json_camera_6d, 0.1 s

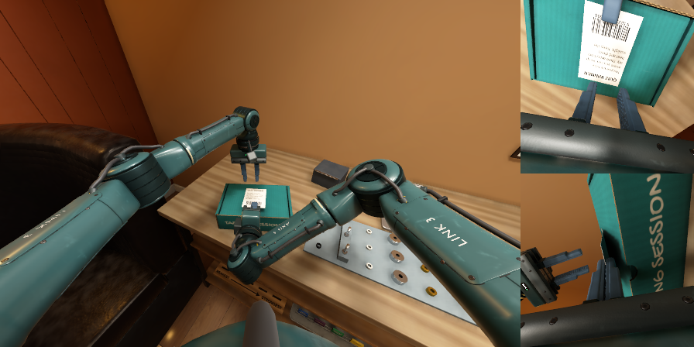R -19 108 560, 6 -41 91, -2 91 41, 0. L -32 14 611, 4 80 59, -100 0 6, 30. Base. Camera 513, 0 -81 -59
{"right": {"position": [-0.019, 0.108, 0.560], "rotation": [0.998, 0.045, -0.047, -0.022, 0.913, 0.407], "gripper": 0.000}, "left": {"position": [-0.032, 0.014, 0.611], "rotation": [-0.052, 0.594, -0.803, -0.998, 0.000, 0.065], "gripper": 0.030}, "base": [0.000, 0.000, 0.000]}

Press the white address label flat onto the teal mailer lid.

{"right": {"position": [-0.019, 0.108, 0.560], "rotation": [0.998, 0.045, -0.047, -0.022, 0.913, 0.407], "gripper": 0.000}, "left": {"position": [-0.019, 0.047, 0.633], "rotation": [-0.052, 0.593, -0.804, -0.999, -0.021, 0.049], "gripper": 0.030}, "base": [0.000, 0.000, 0.000]}
